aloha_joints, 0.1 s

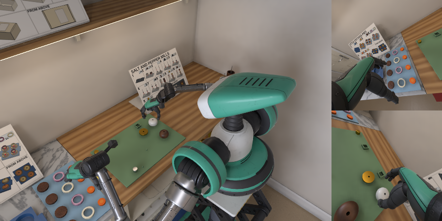R joints 80 39 -77 101 59 -64 33, 546 -45 89, -1 0 -100, 86 51 -1, 66, tips 15 6 124, 23 87 125, 7 87 125, -10 40 66, -21 39 60. L joints -4 55 56 126 64 -108 16, 342 480 239, 0 0 -100, -96 -27 0, 96, tips 15 12 123, 21 -106 124, 4 -106 125, -13 -107 122, -28 -104 102. Torso joints 264. Base. Camera -231 654 1037, 52 -55 -65, -73 -69 0
[-0.063, 0.965, 0.970, 2.205, 1.109, -1.881, 0.282, 1.00, 0.015, 0.012, 0.123, 0.021, -0.106, 0.124, 0.004, -0.106, 0.125, -0.013, -0.107, 0.122, -0.028, -0.104, 0.102, 1.392, 0.672, -1.339, 1.759, 1.034, -1.112, 0.575, 0.69, 0.015, 0.006, 0.124, 0.023, 0.087, 0.125, 0.007, 0.087, 0.125, -0.010, 0.040, 0.066, -0.021, 0.039, 0.060, 0.264, 0.000, 0.000, 0.000]

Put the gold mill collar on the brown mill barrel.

[-0.064, 0.963, 0.969, 2.205, 1.108, -1.880, 0.281, 1.00, 0.015, 0.012, 0.123, 0.021, -0.106, 0.124, 0.004, -0.106, 0.125, -0.013, -0.107, 0.122, -0.028, -0.104, 0.102, 1.389, 0.537, -1.388, 1.687, 0.957, -1.111, 0.664, 0.69, 0.015, 0.006, 0.124, 0.023, 0.088, 0.126, 0.007, 0.088, 0.125, -0.010, 0.040, 0.066, -0.021, 0.039, 0.059, 0.264, 0.000, 0.000, 0.000]
